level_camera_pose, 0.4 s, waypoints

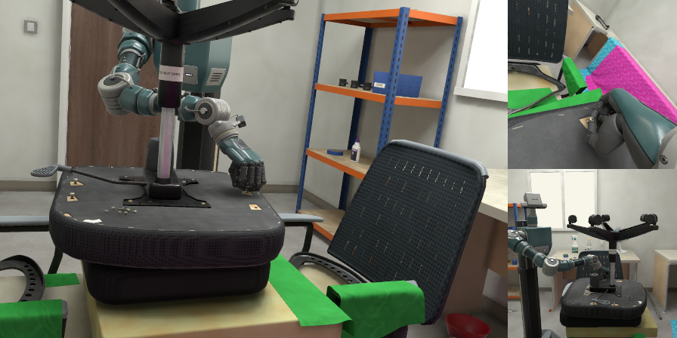R 19 325 1246, 7 100 -5, 83 -9 -55, 0, tips 17 35 106, 19 54 109, 6 45 76, -10 41 68, -21 40 61. Camera 1144, 2 21 98, 99 -11 0
R505581562507600495583491445000t500500500i500500500m500500500r500500500l500500500

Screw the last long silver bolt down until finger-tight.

R505581562507600495583491445005t498497500i503505500m500500499l501500499
